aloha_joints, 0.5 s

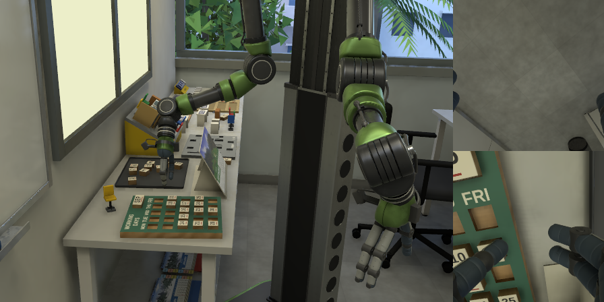R joints 36 -18 88 43 -68 85, 319 -303 79, 0 1 -100, -72 -69 -1, 38, tips 0 -28 146, 12 27 147, -12 27 147. L joints 41 32 53 -28 -115 -46, 442 594 234, 0 0 -100, -100 0 0, 126, tips 0 75 145, 12 -74 147, -12 -74 147. Torso joints 840. Base. Camera 1198 956 720, -64 -69 -33, -74 67 3
[0.713, 0.562, 0.925, -0.481, -2.006, -0.801, 1.00, 0.000, 0.075, 0.145, 0.012, -0.074, 0.147, -0.012, -0.074, 0.147, 0.625, -0.316, 1.541, 0.757, -1.195, 1.475, 0.30, 0.000, -0.028, 0.146, 0.012, 0.027, 0.147, -0.012, 0.027, 0.147, 0.840, 0.000, 0.000, 0.000]

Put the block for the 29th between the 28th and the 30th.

[0.712, 0.562, 0.925, -0.481, -2.006, -0.801, 1.00, 0.000, 0.075, 0.145, 0.012, -0.074, 0.147, -0.012, -0.074, 0.147, 1.245, -0.240, 1.471, 0.670, -1.479, 1.144, 0.30, 0.000, -0.028, 0.145, 0.012, 0.027, 0.147, -0.012, 0.026, 0.147, 0.840, 0.000, 0.000, 0.000]
